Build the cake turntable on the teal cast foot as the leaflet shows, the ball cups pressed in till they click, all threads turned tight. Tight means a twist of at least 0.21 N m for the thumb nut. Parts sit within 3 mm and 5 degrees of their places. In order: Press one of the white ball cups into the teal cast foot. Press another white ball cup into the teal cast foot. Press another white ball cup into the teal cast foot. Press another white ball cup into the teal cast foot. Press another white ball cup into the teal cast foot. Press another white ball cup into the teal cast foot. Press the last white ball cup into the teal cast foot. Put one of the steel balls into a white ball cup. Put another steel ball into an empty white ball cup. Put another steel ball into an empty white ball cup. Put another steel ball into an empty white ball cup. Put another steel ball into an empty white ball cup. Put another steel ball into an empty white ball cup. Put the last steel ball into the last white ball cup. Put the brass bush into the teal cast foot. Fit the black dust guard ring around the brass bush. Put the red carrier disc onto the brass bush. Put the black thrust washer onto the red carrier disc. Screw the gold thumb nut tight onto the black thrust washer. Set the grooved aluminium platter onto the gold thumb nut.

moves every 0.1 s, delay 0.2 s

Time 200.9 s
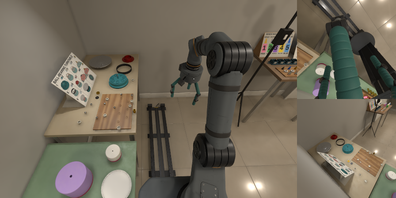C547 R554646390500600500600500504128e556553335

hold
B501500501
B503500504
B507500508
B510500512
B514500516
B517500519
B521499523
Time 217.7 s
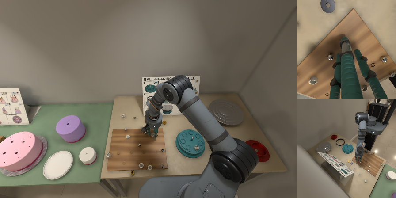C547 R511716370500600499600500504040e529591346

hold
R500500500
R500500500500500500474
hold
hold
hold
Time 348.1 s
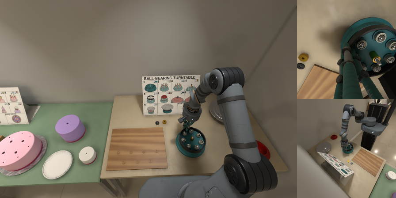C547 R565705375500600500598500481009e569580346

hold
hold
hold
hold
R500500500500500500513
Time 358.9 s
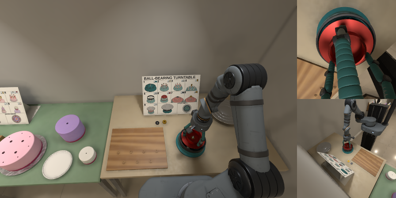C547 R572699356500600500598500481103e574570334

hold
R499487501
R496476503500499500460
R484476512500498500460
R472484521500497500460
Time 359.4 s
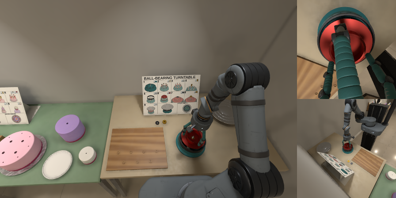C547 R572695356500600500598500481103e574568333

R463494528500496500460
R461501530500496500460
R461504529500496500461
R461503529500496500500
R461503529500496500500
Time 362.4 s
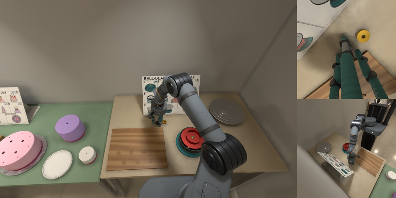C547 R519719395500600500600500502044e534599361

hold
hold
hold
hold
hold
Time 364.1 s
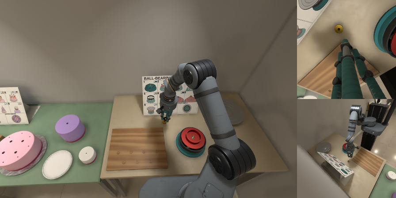C547 R534694385499600501600501502028e546577350

R542492472
R541492472
R541492472
R541493472
R538496474
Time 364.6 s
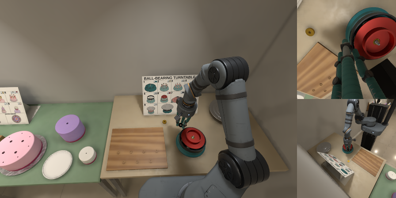C547 R558689369499600501600501502028e565566336

R533499477e523496482
R524505484
R515510490
R506509496
hold
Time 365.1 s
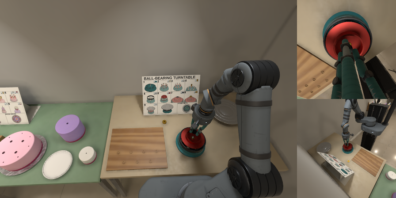C547 R573689359499600500600501502028e575564330

R500500500
hold
R500500500
R498500499
R497501497
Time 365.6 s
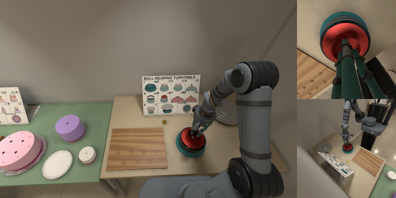C547 R574691358499600500600501502028e576565330

R496501496
R496501495
R496501495
R497502496
R498503498
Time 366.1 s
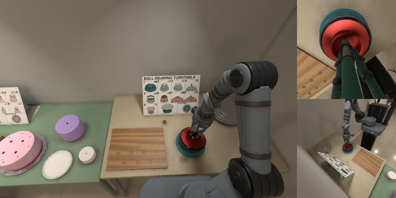C547 R573691356500600500600500502028e575565330

R499505500
R500506500
R500506500
R500505500
R500505500
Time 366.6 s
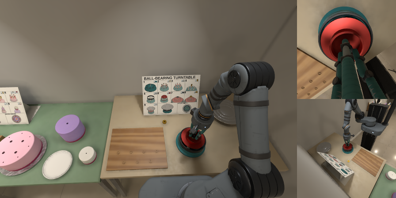C547 R572694355500600500600500502028e575566331

R500505500
R500506500
R500506500
R500505500
R500505500
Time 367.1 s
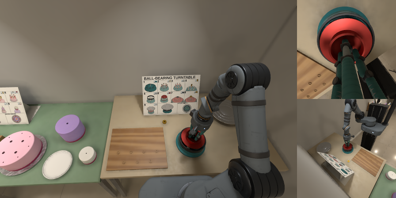C547 R572697355500600500600500502028e574568333

R500505500
R500505500
R500505500
R500500500
hold
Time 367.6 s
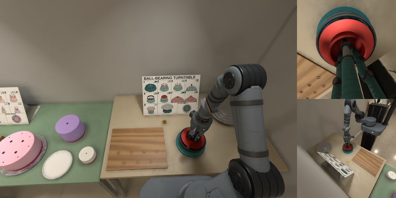C547 R572699356499600500600501502028e574570335

hold
hold
hold
hold
R500500500500500500510
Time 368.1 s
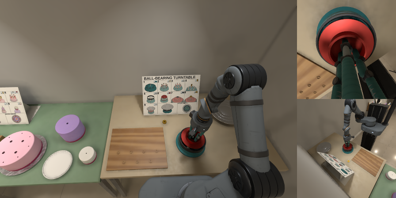C547 R572699356499600500600501502028e574570335

hold
hold
hold
hold
hold
R500486501
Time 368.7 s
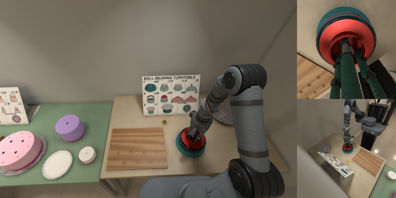C547 R572699355500600500600500502038e574570335

R497473504500500500506
R485475515
R473487527
R466502536
R464513538
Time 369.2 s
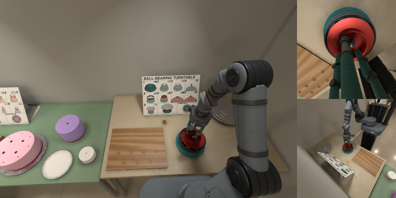C547 R566690362499600500600501502044e570565333

R464516537
R464516536
R464516536
R465516537
R467516535
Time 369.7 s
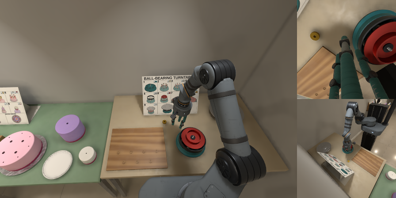C547 R548697379500600499600500502044e559574346

R471516530
R478516522502500499500
R486515515
R493509508
hold
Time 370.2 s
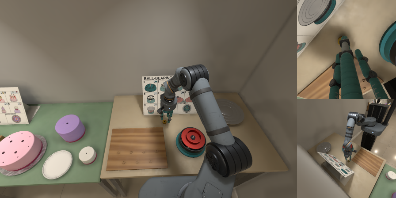C547 R533707395501600499600499502044e544589359

hold
hold
R500509499
R501518499
R501520500
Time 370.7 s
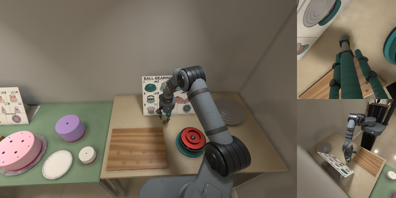C547 R532709396501600500600499502044e544590359

R501518500500500501500
R500514500
R500510500
R500505500
hold
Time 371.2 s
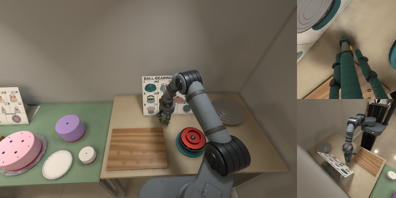C547 R532717396500600500600500502044e543596362

R500500500
hold
R500500500500500500475
hold
hold
hold
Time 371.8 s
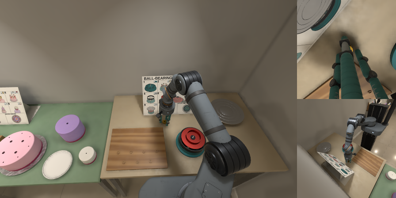C547 R532718396500600500600500502039e543597362

hold
hold
hold
hold
hold
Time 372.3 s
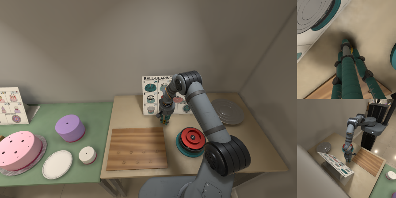C547 R532718396500600500600500502028e543597362

hold
R500486500
R501472498500499500500
R506462493500494500500e510472484
R511461487499489499500
R519466480499485500500
R524475474499483500500
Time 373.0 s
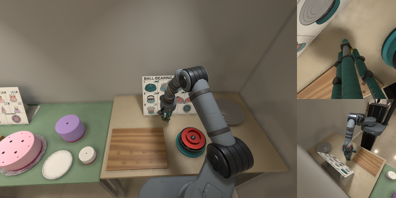C547 R534705394500600501600500508028e546589358

R528482470499483500500
R529485468499483499500
R530487467499483499500
R530488467498482500500
R530488467498482500500
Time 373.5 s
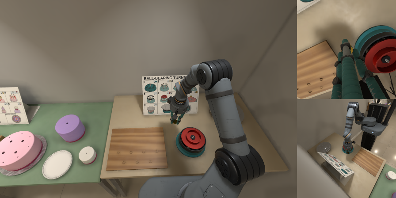C547 R548694379500600502592499538028e556574345

R530488468499483500500
R528490469499484500500
R526494470499485499500
R520502477499488499500
R513508486499491500500
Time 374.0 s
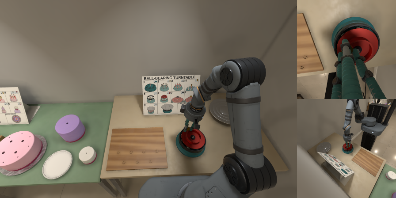C547 R564688362500600501575500566028e568564332

R506507494499485500500
R502503499500475500500
R500500500500465499500
R500500500500457499500
R500500500500454500500
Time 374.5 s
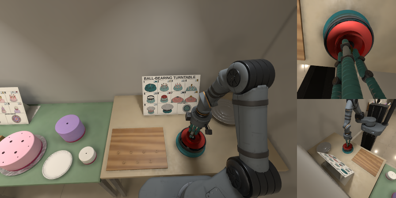C547 R569690357500600500541500591028e572563330

R500500500500455500500
R500499500500461500500
R500500500500469500500
R500500500500483500500
hold
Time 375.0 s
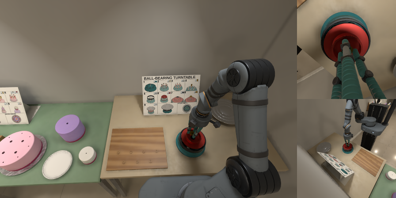C547 R569690357500600500472500596028e572563330

hold
R500500500500500500500
R502500499
R504501498
R506501498
R506501498
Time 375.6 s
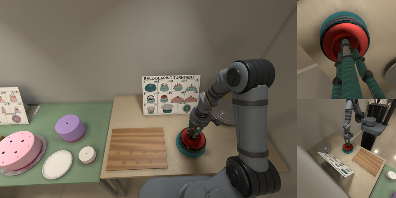C547 R569690356500600500463500593028e573563330

R505501498
R505501498
R503502499
R501504500
R500505501
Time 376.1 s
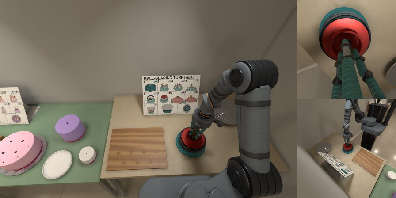C547 R572691355500600500463500593028e574564329

R500505501
R500505500
R500505500e501505499
R500505500
R500504499
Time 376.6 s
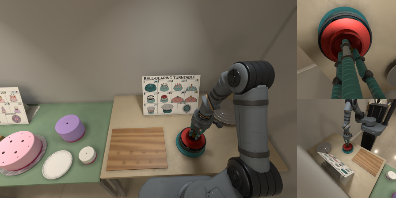C547 R572694355500600500463500593028e575566331

R500505500
R500505500
hold
R500500500
hold
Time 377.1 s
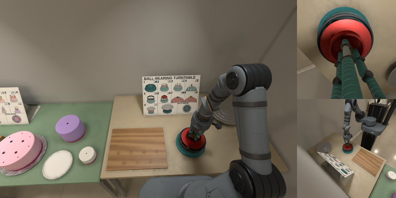C547 R572696356500600500463500593028e575568332

hold
hold
hold
hold
R501500500500512500500
R501500500499526500500
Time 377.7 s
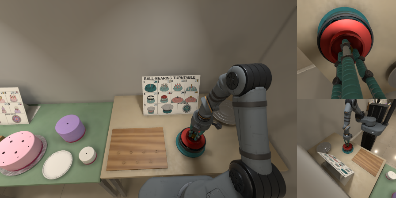C547 R572696356500600500463500593028e574568332

R501500500499538500500
R501500500500546500500
R501500500500550500500
R501500500500551500500
R501500500500551500500
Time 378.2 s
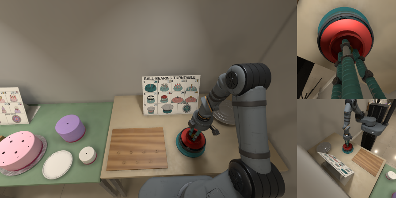C547 R572696356500600500524500597028e574568332

R501500500500550500500
R501500500500550500500
R501500500500548500500e501501498
R501500500500537500500
R501500500500524500500
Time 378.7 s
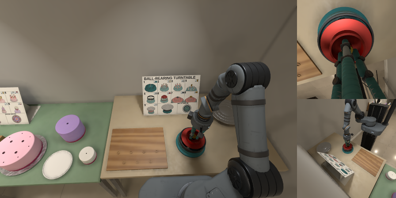C547 R572696355500600500593500538028e574568333

R501500500500518500500
R501500500500517500500
R501500500500517500500
R501500500500519500500
R501500500500530500500
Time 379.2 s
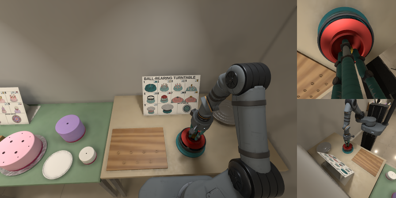C547 R572696356500600500600500495028e574568333

R501500500500543500500
R501500500500549500500
R501500500501551500500
R501500500501551500500
R501500500500551500500e501501497
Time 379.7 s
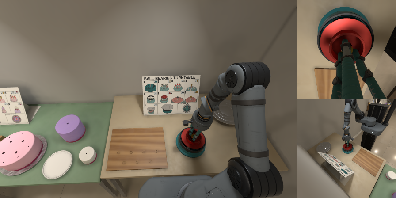C547 R572696356500600500573500431028e574568333

R501500500500550500500
R501500500500550500500
R501500500500551500500
R501500500500551500500
R501500500500550500500
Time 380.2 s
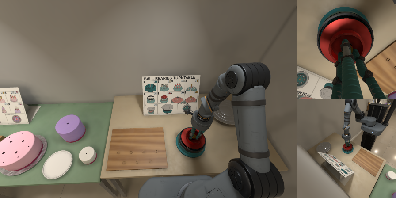C547 R572696355500600500476500403028e574568333

R501500500500549500500
R501500500500542500500
R501500500500530500510
R501500500500505500500
R500500500500480500500
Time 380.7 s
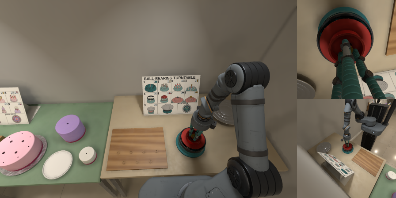C547 R572696355500600500416500446028e574568334

R499500500500462500500e500500497
R499500500500453500500
R500500499500449500500
R501500500500449500500
R500500500500449500500
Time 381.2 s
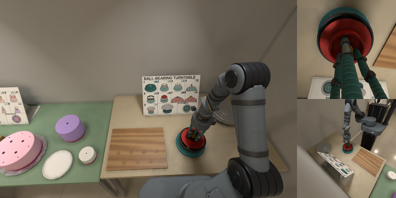C547 R572696356500600500455500411038e574568333

R500500500500449500500
R500500500500448500500
R500500500500448500500
R500500500500449500500
R500500500500449500500
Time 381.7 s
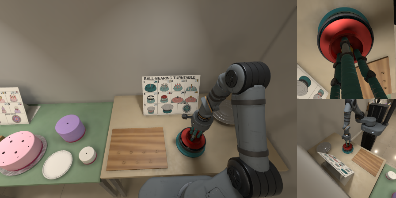C547 R572696355500600500557500418038e574567333

R500500500500449500500
R500500500500449500500e501503498
R500500500500449500500
R500500500500448500500
R500500500500448500500
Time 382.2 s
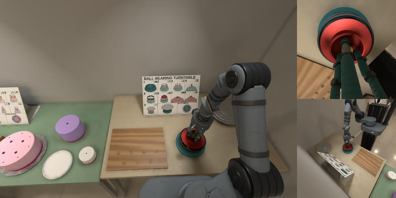C547 R572696355500600500599500490038e574568333

R500500500500449500500
R500500500500449500500
R500500500500449500500
R500500500500449500500
R500500500500448499500
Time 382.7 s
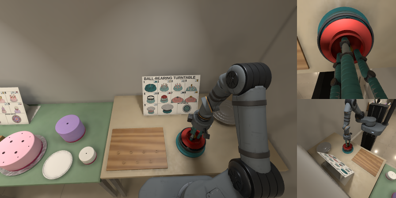C547 R572696355499600500557500582038e575568333

R500500500500448499500
R500500500500449500500e501502497
R500500500500449500500
R500500500500449500500
R500500500500449500500
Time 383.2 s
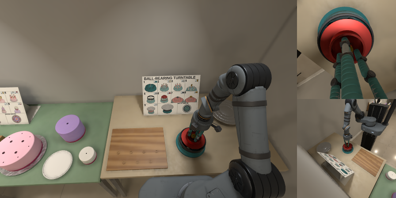C547 R572696355500600500474500596038e575568332

R500501500500450500500
R500500500500457500500
R500500500500467500500
R500500500500482500500
R500500500500494499500
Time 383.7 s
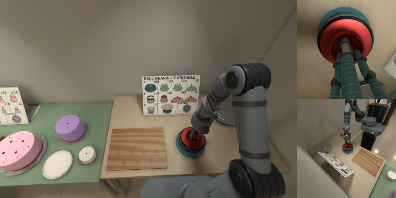C547 R572696355500600500407500536038e574568332

hold
hold
R500500500500513500486
R500500500500527500500
R500500500500539500500
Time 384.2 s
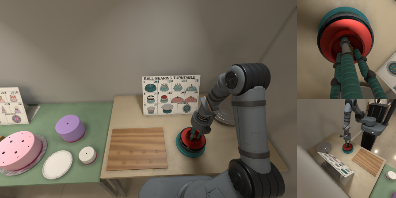C547 R572696355501600500408501538037e574568333

R500500500500547500500
R501500500500551500500
R501500500500552500500
R500500500500552500500e501501497
R500500500500551500500
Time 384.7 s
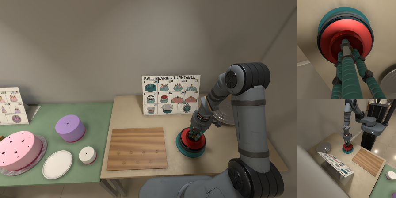C547 R572696355500600500469501595028e574568333

R501500500501551500500
R501500500500552500500
R501500500500552500500
R501500500500549500500
R501500500500537500500
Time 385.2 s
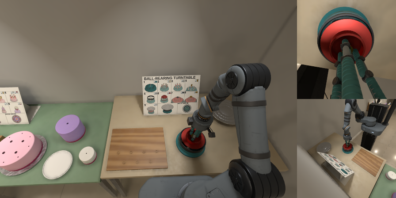C547 R572696355500600500561500580028e574568332

R501500500500524500500
R501500500500518500500
R501500500500517500500
R501500500500517500500
R501500500500519500500
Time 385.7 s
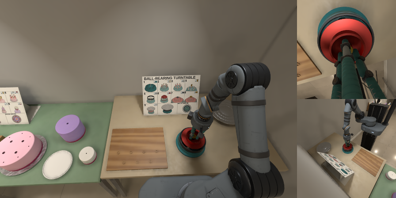C547 R572696355500600500590500544028e574568333

R501500500500531500500
R501500500500544500500
R501500500500550500500e501501498
R501500500500551500500
R501500500501552500500
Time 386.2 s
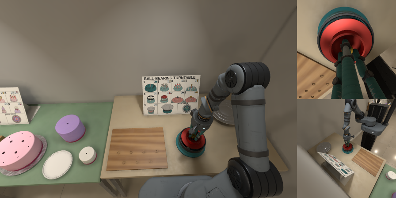C547 R572696355500600500597500477028e575568333

R501500500500552500500
R501500500500551500500
R501500500500551500500
R501500500500552500500e500500499
R501500500500552500500
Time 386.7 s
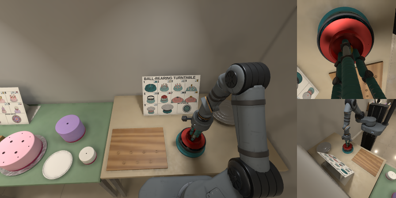C547 R572697356500600500536500407028e574568333

R501500500500551500500
R501500500500551500500
R501500500500552500500e500500500
R501500500500550500500
R501500500500543500500
